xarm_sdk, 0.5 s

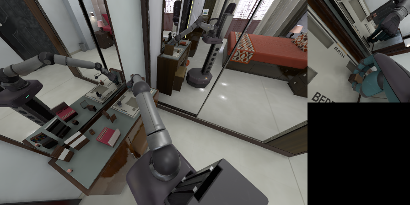R 802 -225 53, 15 -28 -95, 88 47 0, 15, tips 14 31 124, 24 61 125, 6 61 125, -10 43 56, -22 42 51. Base. Head -38 48. Camera 6 104 774, 53 -41 -75, -61 -79 0
arm.set_servo_cartesian([801.8, -224.7, 53.5, 179.7, 18.4, 117.7])
arm.set_gripper_position(135)
arm.move_thumb(14.4, 30.6, 124.2)
arm.move_index(23.6, 61.1, 125.2)
arm.move_middle(6.3, 60.6, 125.3)
arm.move_ring(-9.9, 42.8, 56.1)
arm.move_little(-22.0, 42.0, 50.6)
base.move(0.0, 0.0, 0.0)
head.move(-37.6, 48.3)

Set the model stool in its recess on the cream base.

arm.set_servo_cartesian([802.1, -224.4, 54.4, 179.6, 18.2, 117.6])
arm.set_gripper_position(177)
arm.move_thumb(14.5, 27.1, 124.2)
arm.move_index(23.4, 64.5, 124.8)
arm.move_middle(6.5, 63.8, 125.1)
arm.move_ring(-10.0, 43.0, 56.0)
arm.move_little(-21.6, 42.0, 50.4)
base.move(-0.2, -0.1, 0.0)
head.move(-37.5, 48.3)
